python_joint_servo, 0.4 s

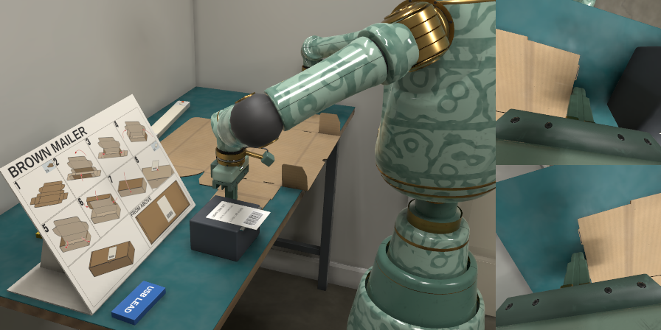R joints 52 48 -56 58 92 -88 23, 508 -465 12, 1 0 -100, -12 99 0, 0. L joints 65 47 -92 99 88 -83 88, 423 245 12, 0 1 -100, -12 99 1, 0. Torso joints 354. Base. Camera -146 1273 688, 41 -80 -43, -89 -46 1
right.servo_j([0.908, 0.846, -0.981, 1.020, 1.614, -1.531, 0.409])
right.gripper.move(0.000)
left.servo_j([1.139, 0.824, -1.611, 1.730, 1.531, -1.449, 1.534])
left.gripper.move(0.000)
torso.move(0.354)
base.move(0.000, 0.000, 0.000)

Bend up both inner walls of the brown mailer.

right.servo_j([0.906, 0.860, -0.984, 1.072, 1.623, -1.551, 0.453])
left.servo_j([1.153, 0.817, -1.610, 1.747, 1.545, -1.469, 1.558])
